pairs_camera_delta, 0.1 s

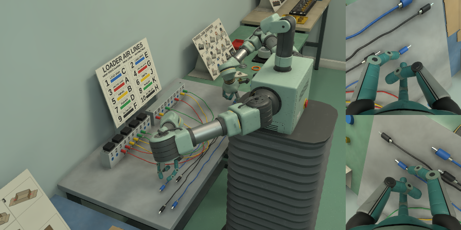R 336 -98 2184, 26 55 79, -43 80 -42, 29, tips 0 29 103, 17 10 146, -16 9 147. L -37 262 1657, -14 97 18, -43 10 -90, 28, tips 0 -28 102, 16 -9 146, -17 -9 147. Base. Camera 1160, -5 -84 -54

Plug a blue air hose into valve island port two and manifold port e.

R: position x=+5 y=+0 z=+10 rotation rx=+0.0 ry=+0.2 rz=+0.1 grip=+1 thumb thumb_x=+0 thumb_y=+0 thumb_z=+0 index index_x=+0 index_y=+0 index_z=+0 middle middle_x=+0 middle_y=+0 middle_z=+0 | L: position x=-5 y=+11 z=-5 rotation rx=+0.1 ry=+1.9 rz=+1.2 grip=+1 index index_x=+0 index_y=+0 index_z=+0 middle middle_x=+0 middle_y=+0 middle_z=+0 | base forward=+0 left=+0 turn_left=+0.0
